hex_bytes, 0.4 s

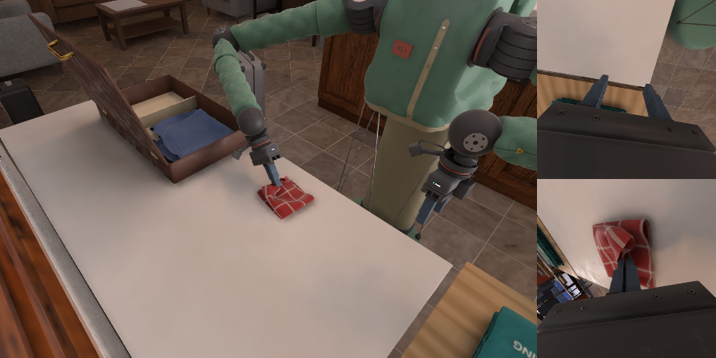R 35 700 756, 39 77 -50, -49 63 60, 2. L 376 547 498, -8 99 -7, 78 10 62, 61. Base. Camera 736, 1 67 74, 100 -1 0

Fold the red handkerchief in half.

80B8537C88D98027FED848007FC802800800800729800800800
